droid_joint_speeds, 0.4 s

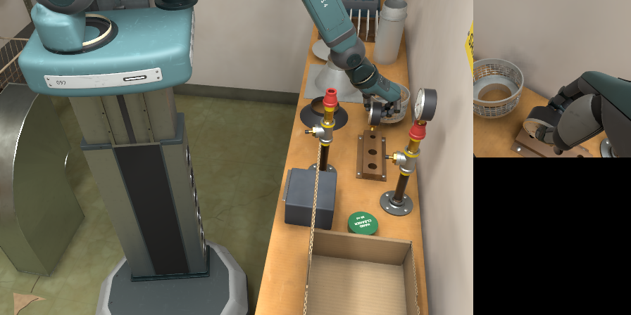R joints -99 74 77 -6 32, -77 643 126, -32 -2 -95, 27 96 -11, 21, tips 15 29 124, 21 65 125, 4 66 125. Torso joints 903. Base. Camera 832 285 862, -72 -1 -70, 4 100 -5

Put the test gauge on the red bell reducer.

[0.09, -0.75, 0.86, -0.14, 0.01, 0.93, 0.000, 0.000, 0.000, 0.000, 0.000, 0.000, 0.000, 0.000, 0.000, 0.000, 0.000, 0.000, 0.000]
